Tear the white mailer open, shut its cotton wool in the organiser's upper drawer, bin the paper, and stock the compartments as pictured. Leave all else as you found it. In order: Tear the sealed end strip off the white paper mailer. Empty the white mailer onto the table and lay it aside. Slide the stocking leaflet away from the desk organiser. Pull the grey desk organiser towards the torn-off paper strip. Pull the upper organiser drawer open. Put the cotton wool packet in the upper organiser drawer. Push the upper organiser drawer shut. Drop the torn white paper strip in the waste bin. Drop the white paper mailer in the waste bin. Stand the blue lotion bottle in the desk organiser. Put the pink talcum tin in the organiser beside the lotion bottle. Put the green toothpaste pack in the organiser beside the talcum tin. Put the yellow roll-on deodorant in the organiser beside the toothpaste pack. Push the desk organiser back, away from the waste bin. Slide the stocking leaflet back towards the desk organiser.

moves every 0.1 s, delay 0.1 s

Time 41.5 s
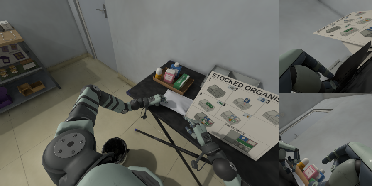C548 R558624308473556578482417553026t512513604i513566606m505537562r491534555e619593211 L543640351586550513451587492000t513472605i514457605m505464562r492466555e441596332 E535548

Lt500495500i500502500
Lt500494500
L498497500t500493499i500503499
L492490504501502500500t501492499i501504499
L485481509501504499500t501486495i502511496m500500499r500500499
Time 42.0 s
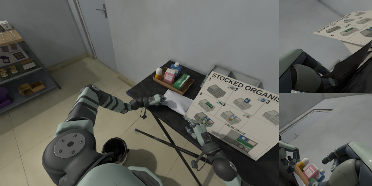C548 R558625308473556578482417553026t512513604i513566606m505537562r491534555e618593211 L543639351586550513450586492000t512470606i514458605m505464562r492466555e441596332 E535548

L479473514500506498500t502472488i504521489m500500497r500500498
L476465518501507497500t502459480i506528481r500500497
L474457523502509495500i505523484m500500497
L471448528502511494500i504517487m500500497r500500498
L469442532502513494500t493448479i502509492r500500498
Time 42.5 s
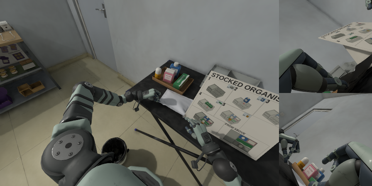C549 R558624307473556578482417553026t512513604i513566606m505537562r491534555e617592210 L534634355587550500450587498000t526482607i518477596m505463559r492466552e434591331 E535548

R497498498 L497496499500501500500m500500497r500500498 B500500499
Lt493455480i503511491r500500498
Lt493472484i504517487m500500498r500500498
Lt493475486m500500498r500499498
Lm500500498
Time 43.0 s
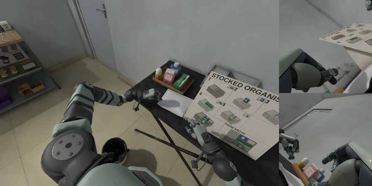C548 R558625308473556578482417553026t512513604i513566606m505537562r491534555e618593211 L534633355587550499450587498000t525457602i516470600m505463555r492466549e436591332 E535548

Lt488507502i498488505m500500502r500499501
Lt488507501i498487505m500500505r500500504
Lt490497497i499497501m500500502r500500502
Lt490500499i498496501m500499499r500499499
Lt494501500i498496502m500500499r500500499
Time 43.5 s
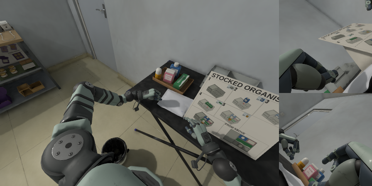C548 R558624308473556578482417553026t512513604i513566606m505537562r491534555e619593211 L534633355587550499450587498000t524459602i515465602m505463557r492465551e436591332 E535548

L502497499500498503500t493504501i497493503
L504495499499495507500t493515502i496483505m500500503r500501503
L506492500498492510500t494524502i495475505m500500505r500501505
L507491500498490513500t494525501i496473502m500500505
L508490500498489514500t496516500i498484499r500500503
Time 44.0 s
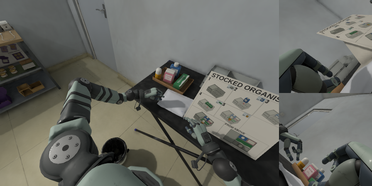C548 R559624308473556578482417553026t512513604i513566606m505537562r491534555e619593211 L536632356580560505441580491009t519476604i512445608m505463560r492466554e434585332 E535548

L509490499498490515500t496508500i499493498
L509490499498490515500t497503500
L508491500498489515500
L509492500498489514500t499500500
L510492500498490514500
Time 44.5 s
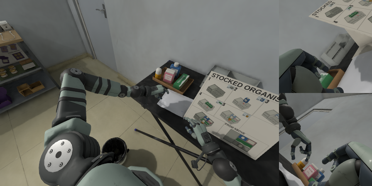C548 R559624308473556578482417553026t512513604i513566606m505537562r491534555e619593211 L540628356558580517424560475026t514487604i511435606m505463562r492466555e432573332 E535548

L513496501498490515500
L516500502498490515500t499499501
L518504503498489514500e539483506
L520508504499489514500e546486505
L521510504499490515500
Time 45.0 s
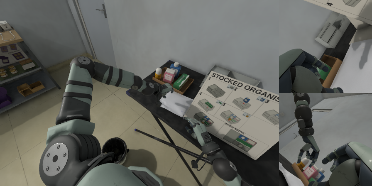C548 R558624308473556578482417553026t512513604i513566606m505537562r491534555e619592211 L548629358531593522418537457025t513487605i511434606m505463562r492466555e445562334 E535548

L522510504498490515500
L522511504498489515500
L521511505498489514500
L520511504498490514500
L519510504499490513500
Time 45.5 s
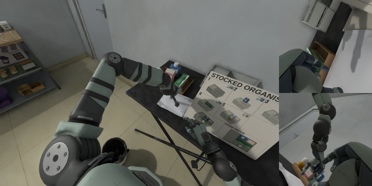C548 R558624308473556578482417553026t512513604i513566606m505537562r491534555e618593211 L559636361500598521421513441025t513486605i511434606m505463562r492466556e474557333 E535548

L514510502499492510500
L508511501499496506500
L502511501500498503500
L499512500
L493509500
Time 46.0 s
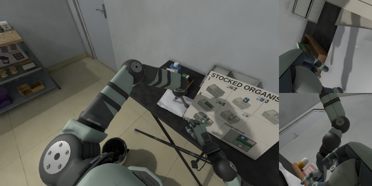C548 R558624308473556578482417553026t512513604i513566606m505537562r491534555e618593211 L564642362484597519426501433025t513486605i511434606m505463562r492466556e493560327 E535548

L483504499
L476501498i501500500
L473501498i501501499
L473501495
L473501489i501502499e477499508
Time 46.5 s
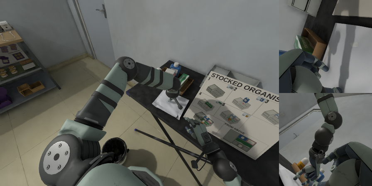C548 R558624308473556578482417553026t512513604i513566606m505537562r491534555e618593211 L555643361485597519426502433025t512486605i512434606m505463562r492466556e486559330 E535548

L474501485i502502499e478497506
L475501484e481495504
L475501483e481497504
L475501482e482496503
L476501483i500501501e485496502
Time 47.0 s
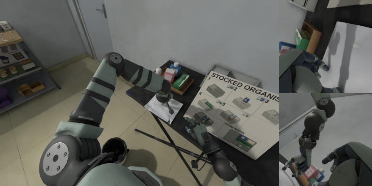C548 R558624308473556578482417553026t512513604i513566606m505537562r491534555e618593211 L542643354485597519426502433024t512486605i514436604m505463562r492466556e475557333 E535548

L478501484e486498502
L484492488t501501500
L491478494500501499500i499501500
L491475497500504495500i499500500
L483483496501507491500i499499500
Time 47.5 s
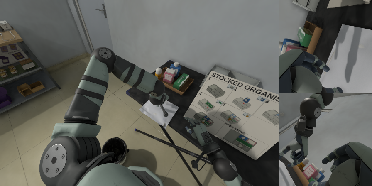C548 R558624308473556578482417553026t512513604i513566606m505537562r491534555e618592211 L534637348487597520425503434024t513486605i513436605m505463562r492466556e468552333 E535548

L477492495501510487500
L476496494501511486500
L476498494502511486500
L476498494502511486500
L476498494501511486500
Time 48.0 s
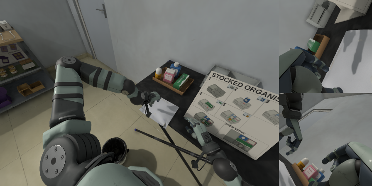C548 R559624308473556578482417553026t512513604i513566606m505537562r491534555e619592211 L523634345514597522417524449025t513486605i512436605m505463562r492466556e435560331 E535548

L477498494502511485500
L477498495502511485500
L477498496502511486500
L483498497502508489500
L492499498
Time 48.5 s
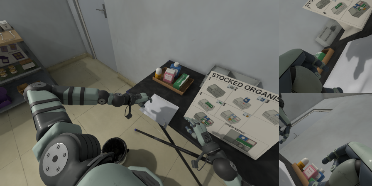C548 R559624308473556578482417553026t512513604i513566606m505537562r491534555e619592211 L512632343543588519418547466025t513487605i512436605m505463562r492466556e406577314 E535548

hold
hold
hold
L490499497501505494500
L481498495502509488500
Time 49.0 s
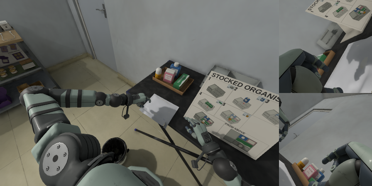C548 R559624308473556578482417553026t512513604i513566606m505537562r491534555e619592211 L511632343547586519419550469025t513487605i512436605m505463562r492466556e403579311 E535548

L476498495502510486500
L477498495502511485500
L479499495502511485500
L480500496502511486500
L484506497502510487500
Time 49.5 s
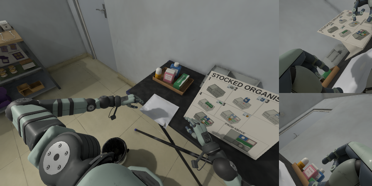C548 R559624308473556578482417553026t512513604i513566606m505537562r491534555e619592211 L499631341571570510431571486025t513487605i512436605m505463562r492466556e396584300 E535548

L489513498502510487500
L493517500502509489500e539491549
L496518500502508491500e545505547
L500519498501507490500
L501517498502507490500
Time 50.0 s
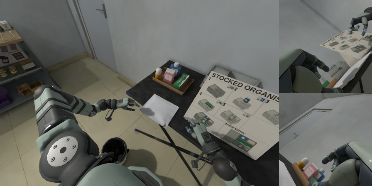C548 R559624308473556578482417553026t512513604i513566606m505537562r491534555e619593211 L495639340584554498446584498025t513487605i512436605m505463562r492466556e409583317 E535548

L501516497502507491500e525540508
L500512498501504494500e512532499
L499506499500501497500e504515497
hold
hold
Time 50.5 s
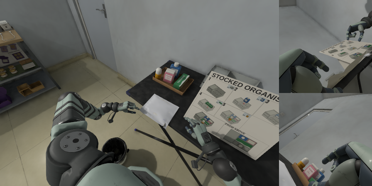C548 R559624308473556578482417553026t512513604i513566606m505537562r491534555e619593211 L495646340590544492456590504025t513487605i512436605m505463562r492466556e421598322 E535548

R498501498i500499500 L500499499
R489508495501502500500t501502500i500497499
R479516491502503501500t501507500i501492499m500500499r500500499
R473523489502504501500t500501500i500499500m501500500r501500500
R472527490503504501500t500506499i500494499m500500499r500500499
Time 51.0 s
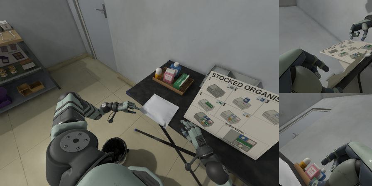C548 R553629306475554580484416552020t513516604i513561605m505537562r491534555e617598213 L495646340590544492456590503025t513487605i512436605m505463562r492466556e420598322 E535548

R478529494503503500500t500498500i499503500m500500501r500500501
R485529498502503500500
R491527500
R495522501
R498513501
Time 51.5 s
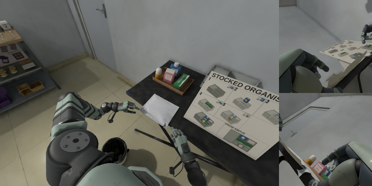C548 R544644304479552583487414550022t513515604i513564605m505537563r491534556e608615219 L495646340590544492456590503025t513487605i512436605m505463562r492466556e421598322 E535548

hold
hold
hold
R500499499501501500500
R500499500t500502500i500499500 L502498499500500501500t500498500i500502500
R499500507500500500500t500505500i500496500 L511496500501500504500t500495500i500505500
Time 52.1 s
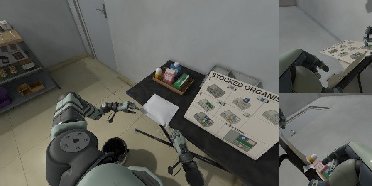C548 R543646305479551583488414550023t513515604i512564605m505537563r491534556e606617220 L495646340589544492456590503025t513486605i512436605m505463562r492466556e421598322 E535548

R498500514 L519494501501500506500i500505500e496482503
R498500517t500504500i500496500 L521496500501500507500t499495500i500505500
R498500517t500503500i500496500e494503510 L519500500501501507500t499496500i500505500
R497500517t500503500i500496500 L518501500501501507500t500496500i500505500
R497500516t500503500i500496500 L517501500500500506500t500495500i500506500
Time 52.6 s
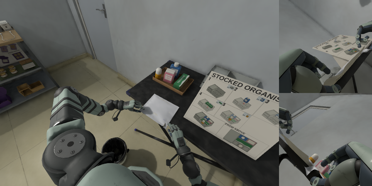C548 R542647313479551583487414550014t513521604i513558605m505537563r491534556e604618225 L505645340584554492446584505015t512480605i513443605m505463562r492466556e420591324 E535548

R499499510t500503500i500496500 L511501500500500504500t500495500i500506500
Rt500503500i500496500 Lt500495500i501506500
Rt499503500i500496500 Lt500495500i501506500
Rt499503500i500496500 Lt500495500i501506500
Rt500504500i501496500 Lt500495500i501506500
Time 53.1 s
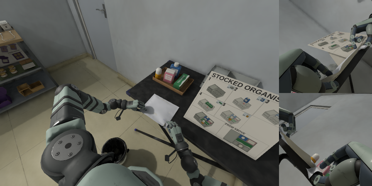C548 R541647317479551583487414550007t513525604i513553605m505537563r491534556e603618228 L508646341581558492442582505003t513473605i514452606m505463562r492466556e421588325 E535548

Rt500504500i500495500 Lt500495500i501506499
Rt500504500i500495500 Lt500495500i501506499
Rt500504500i500495500 Lt500494500i501506499
Rt500504500i501495500 Lt500494499
Rt500504500i501495499 Lt500492499
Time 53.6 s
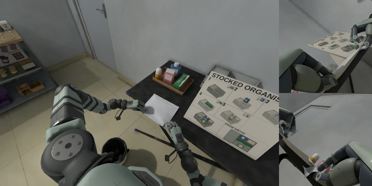C548 R541647317479552583487414550000t513531604i514546606m505537563r491534556e603618228 L508646341581558492442582505000t513468606i515457606m505463562r492466556e421588325 E535548

Rt500504500i501494499 Lt501490497i501508498
R500498499499500500500t500505500 L501497500t502479491i503519491m500500498r500500498
R502489503494498499500t500506500 L504488504501503505500t504469484i505530483m500500497
R505478507489495497500t500507499i501495498 L507479509502505510500t504466481i506531480r500500497
R506473508486494495500i500497499 L508473512502506511500m500500497
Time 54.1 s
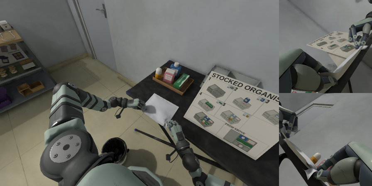C548 R542644318478557579485418555000t512533606i514544606m505537563r491534556e605615228 L510643342578562490439579508000t513466605i514456606m505463560r492466554e421586325 E535548

R506473507485495495500t502515494i502487495m500500498r500500498 L508474512502506512500t504467482r500500498
R506473507485495495500t504526488i505477488m500500497 L508474512502506512500m500500497r500500498
R507473508485495495500t505531482i507469481r500500497 L508474513502506512500r500500498
R509474511485495494500m500500497e505449508 L510473518503507512500m500500497r500500498
R510474513485495494500t507519491i503483491m500500497r500500498 L513473524504506512500i507533480r500500498
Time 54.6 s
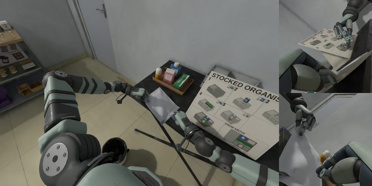C548 R545630322478578558472437573000t507544601i516532601m505537560r491534553e614588232 L513630349561578484424563519000t513466605i514456606m506463556r492466550e420572325 E535548

R511475514485496494500t505491504i498514506r500501498 L515472527505506512500m500500498r500499498
R512475514485496493500t505491504i498513506m500499500r500501500 L515473527505507511500m500499498r500499498
R511475513485496493500t506510496i502493496m500499498r500500499 L515473527504507511500t501466481
R510476512485496494500t505504499i501498499m500500497r500500498 L514475525504506512500r500499499
R510482506485496493500t505497502i500506502 L509481520505505511500
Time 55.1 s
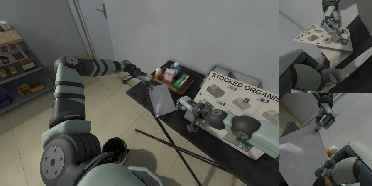C548 R551617330484593533459463583000t507544601i516531601m505537558r491535551e611563238 L520617364540590484416543533000t518467606i514458605m506462553r492465548e435559331 E535548

R510488499486496493500t504496503r500501498 L504487516505504511500
R510492495487496493500 L501489515505503510500
R511493494488496493500m500499500r500500501 L500490514505503510500t498467482
R513495491492497495500i501504501 L498492511503502506500
R517498486496499498500t504499501 L497497506501501503500
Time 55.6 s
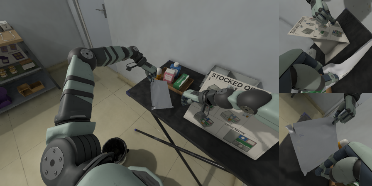C548 R557612329495600509449490586000t507542603i516535601m505538557r491535550e603549243 L521611373521597490412523542000t519464605i514457606m506462553r492464547e449552332 E535548

R519500483498500499500i501504502m500499500 L496499504501501501500
R519500482499500499500t503499500e510503485 L497499504501502501500
R519500482499500499500e510503485 L497498505t498470483
R518499484498500499500e509502485 L495498507501500501500
R518499485t502498501e507500486 L494497510
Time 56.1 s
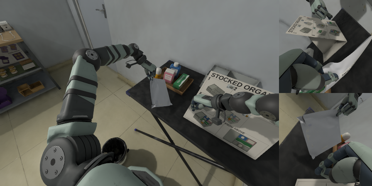C548 R567612320497600505449494586000t508542602i517536602m505537557r491535550e607548236 L519611376518598490413520545000t520463604i514456606m506462553r492464547e452553334 E535548

R517500485498500499500i501503501e507500485 L493497512501500500500
R517500485 L493497513502500500500
R517500485498500499500 L492495513502500500500
R517500485t501498501i501504502 L491495513502500500500t493477486
R517499486499500499500 L491495514
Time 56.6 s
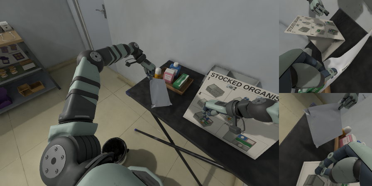C548 R578612312498600502449497586000t508542603i517536602m505537557r491535550e610548227 L518611379516598490414518547000t525455601i513453607m506462553r492464547e454555335 E535548

R517499486498499499500 L491495516502499500500
R515500487498500498500 L490495518
R508500493499500499500
Lt493484489i507540478
L493498510500498500500t493487491
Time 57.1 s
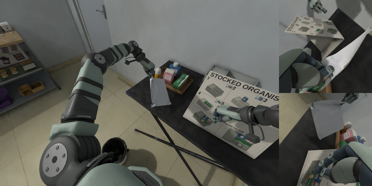C548 R586612306500600501448499586000t508541603i518537603m505537557r491535550e613548220 L516609384515598492414517548000t524448598i515462604m506462553r492464547e457558336 E535548

Li505523485
Lt492488493
hold
hold
R500500500 L500500499
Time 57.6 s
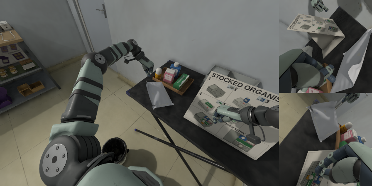C548 R586612305500600501448499586000t508541603i518537603m505537557r491535550e613547218 L516609383515599492414517547000t525448598i515464603m506462553r492464547e457558335 E535548

R500500499 L500500498
Lt491494497i503516490m500499498r500499498
L500499497t491501503i501509495
R500499499 Lt490509506i499500498m500499498
Lt490510505i498498499m500501501r500500501
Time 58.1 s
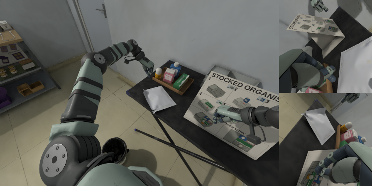C548 R586612305500600500448500586000t508541603i518537603m505537557r491535550e613547218 L516610383515598492414517547000t525451600i516463603m506461551r492463546e457558335 E535548

Lt490511504i498497499m500501503r500501503
Ri500501501 Lt491508503i498499499m500502505r500502504
Lt492507503i498500499m500501505
Rt502500500 Li497500500r500501502
Lt492506502
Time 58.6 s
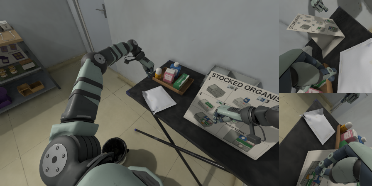C548 R586612305500600500448500586000t508541603i518537603m505537557r491535550e613547218 L516610383515598492414517547000t524454602i515462601m506463556r492465549e457558335 E535548

Lt493506502r500500501
Li496499500
Ri501501500 Lt497507502
Rt501495501i500504501m500500501r500499501 L502503497501497501500t497511504i495496501m500500501r500500501
Rt501485503i500513503m500499503r500499503 L505508494503492501500t496520505i494485502m500500503r500501503
Rt501480502i499523503m500500505r500499504 L508512491504488502500t495527505i493476502m500500502r500501504
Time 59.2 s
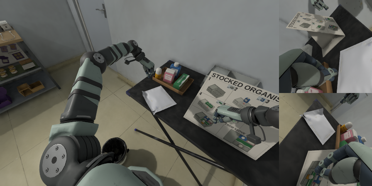C548 R586612305500600500448500586000t508540603i518538603m505537557r492534551e613547218 L517611382514599493412516544000t524458604i515460602m506463558r492465551e457557334 E535548

Rt501478501i499522501r500500504 L509514489504486502500t496526502i494478500m500500502r500501504
Rt501485500i498515500 L509516489505485502500t495514499m500500502r500500502
Rm500500501r500500501 L510516490505484502500t495507499e493489495
Rt502497500i498503500 L510516491505484503500t496503499i498499500m500500502e495493496
Ri498501500 L510516491505485503500t497502499e499494497
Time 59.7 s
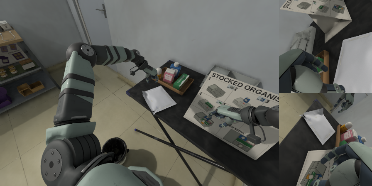C548 R586612305500600500448500586022t510515605i516564606m505536562r492534555e613547218 L522620378511599505402509520024t516485606i511434604m506463561r492466555e451547331 E535548

Ri498500500 L510516490505485502500i499501501
L510516490505485502500t499500499
Rt501500500 L510515490505485502500t499500499i500501500
Ri499500500 L511515491505485503500
Rt501500500 L511516491505484503500
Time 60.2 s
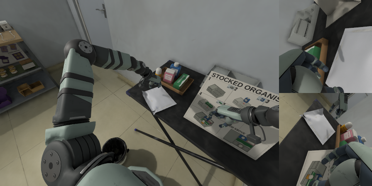C548 R586612305500600500448500586023t512515605i514564605m505536562r492534555e613547218 L527629373503599516400504492025t514486605i511435605m506463562r492466555e452544329 E535548

L510517490505485502500
L509515491504487502500i500500501
L507514493504489501500t499500500i501500501
L505514495503492501500
L502513498
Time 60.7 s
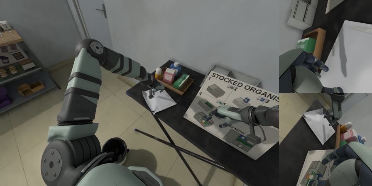C548 R586612305500600500448500586023t512515605i513564605m505536562r492534555e613547218 L532638370494597523405502468025t513486605i512435605m506463562r492466555e460544330 E535548

L500512499
L499511499
L497508495500497500500
L494503488500493500500
L492500482500490500500
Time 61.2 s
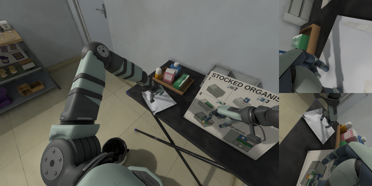C548 R586612305500600500448500586023t512515605i513564605m505536562r492534555e613547218 L532643368492597523407502463024t512486605i512435605m506463562r492466555e464547331 E535548

L492500480500489500500
L492500480500489500500
L492500480500489500500
L492500480500489500500i501500500e506497498
L492500480500490500500
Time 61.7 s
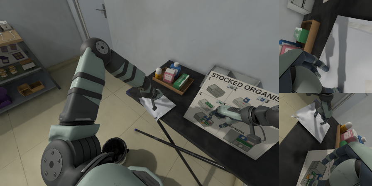C548 R586612305500600500448499586023t512515605i513564605m505536562r492534555e613547218 L527643358488597521417502445025t512486605i512435605m506463562r492466555e465543329 E535548

L492500482500490500500
L493500485500491500500
L496490490500494500500i500501500
L498476495
L494474495500502497500
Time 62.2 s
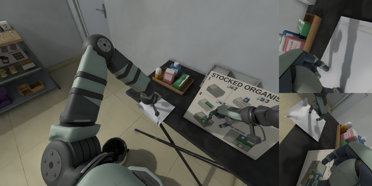C548 R586612305500600500448500586023t512515605i513564605m505536562r492534555e613547218 L524640350485597519426502433024t512486605i513436605m506463562r492466555e468540327 E535548

L488480492502506492500
R493502498503501501500 L484489490502509488500
R485506497508503502500 L483496488502510486500
R478510496512505504500 L482499487503509486500i500499500
R473512495515506505500 L482499487503509486500e426547496
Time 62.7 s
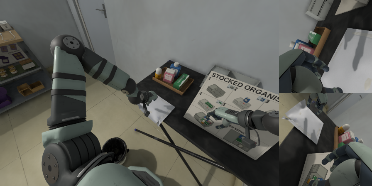C548 R582614304498600508451492587023t512515605i513564605m505536562r492534555e615550216 L518633346506597523419518444024t513486605i513436605m506463562r492466555e446540326 E535548

R471513493516506505500 L483500488503510486500
R471512493516505505500 L482500488503510486500
R473512494515505505500 L483499489503509487500
R476511495513505505500 L487499490503508488500
R478511495513505505500 L488500490503508488500e461569453
